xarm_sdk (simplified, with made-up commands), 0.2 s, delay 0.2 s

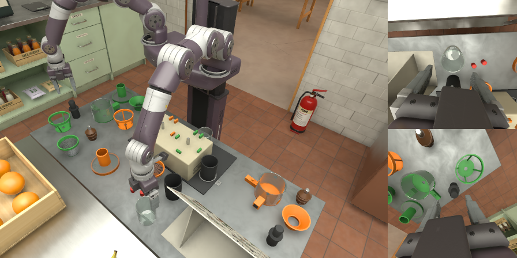R 460 -396 194, -1 0 -100, 90 -43 -1, 62. L 554 315 150, 0 0 -100, -17 -99 0, 94. Base. Camera 810 723 903, -56 -47 -68, -67 74 4
right.set_servo_cartesian([460.3, -396.5, 194.2, -179.5, 0.3, 64.7])
right.set_gripper_position(561)
left.set_servo_cartesian([553.7, 315.0, 150.2, -179.9, 0.1, -9.7])
left.set_gripper_position(850)
base.move(0.0, 0.0, 0.0)

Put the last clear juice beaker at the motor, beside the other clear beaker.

right.set_servo_cartesian([460.1, -396.6, 194.3, -179.5, 0.3, 64.7])
left.set_servo_cartesian([553.7, 312.6, 135.3, -179.9, -0.3, -10.2])
base.move(0.0, -0.1, 0.0)
